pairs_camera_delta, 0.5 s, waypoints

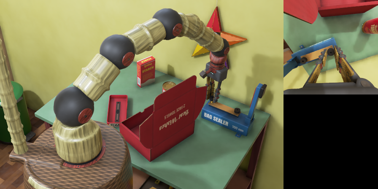R 332 10 2006, 0 76 65, -61 -51 60, 25. Base. Camera 1425, -1 -77 -64

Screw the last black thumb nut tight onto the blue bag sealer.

position x=+0 y=+8 z=+7 rotation rx=+0.0 ry=+0.0 rz=+0.0 grip=-8 | base forward=+0 left=+0 turn_left=+0.0
